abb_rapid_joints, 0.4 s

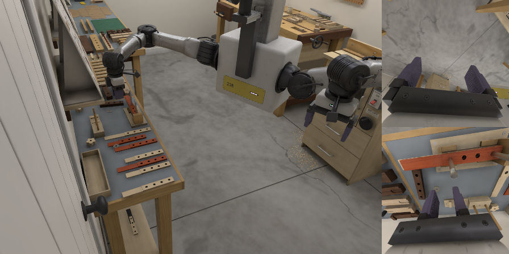R joints 111 87 -113 113 -90 88 47, 396 -495 108, 0 0 -100, 37 93 0, 32. L joints 10 114 12 124 122 -94 35, 322 410 316, 0 0 -100, 0 -100 0, 94. Torso joints 360. Base. Camera 1080 531 784, -62 -52 -59, -65 76 2
T_ROB_R: MoveAbsJ [111.2,87.1,-113.1,112.9,-89.9,87.8,47.1], vmax, fine, tool0;
T_ROB_R: g_MoveTo 31.9;
T_ROB_L: MoveAbsJ [10.2,113.9,11.6,123.5,122.0,-94.3,35.1], vmax, fine, tool0;
T_ROB_L: g_MoveTo 94.0;
Set_torso [359.8];
Set_base [0.0,0.0,0.0];

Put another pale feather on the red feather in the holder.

T_ROB_R: MoveAbsJ [114.7,78.8,-119.4,111.5,-87.6,83.7,11.7], vmax, fine, tool0;
T_ROB_L: MoveAbsJ [10.2,114.0,11.7,123.4,122.1,-94.4,35.0], vmax, fine, tool0;
Set_torso [358.5];
Set_base [0.1,0.0,0.0];
